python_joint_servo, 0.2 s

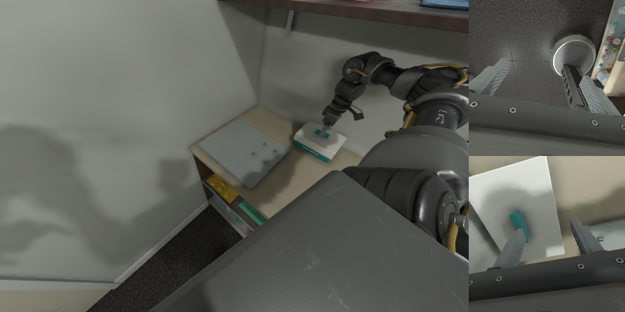R joints 135 85 -142 74 -84 6 67, 343 -724 159, 0 0 -100, -20 98 0, 70. L joints 164 -14 128 139 28 38 148, 305 391 389, 0 0 -100, 0 -100 0, 110. Torso joints 812. Base. Head -34 50. Camera 114 -44 654, 53 -36 -77, -56 -83 0
right.servo_j([2.351, 1.480, -2.480, 1.295, -1.460, 0.098, 1.164])
right.gripper.move(0.070)
left.servo_j([2.854, -0.243, 2.229, 2.423, 0.484, 0.668, 2.577])
left.gripper.move(0.110)
torso.move(0.812)
base.move(0.000, 0.000, 0.000)
head.move(-0.598, 0.872)

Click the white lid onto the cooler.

right.servo_j([2.362, 1.489, -2.427, 1.425, -1.449, 0.086, 1.290])
left.servo_j([2.852, -0.241, 2.229, 2.422, 0.483, 0.667, 2.576])
